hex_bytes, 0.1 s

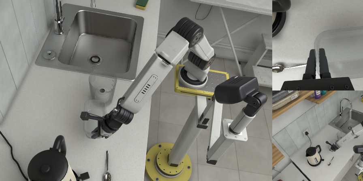R -38 934 507, -50 86 3, -9 -9 99, 7. Camera 1941, 10 78 62, 99 -13 0

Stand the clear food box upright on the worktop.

6FE7EA7D58138097C6FFF
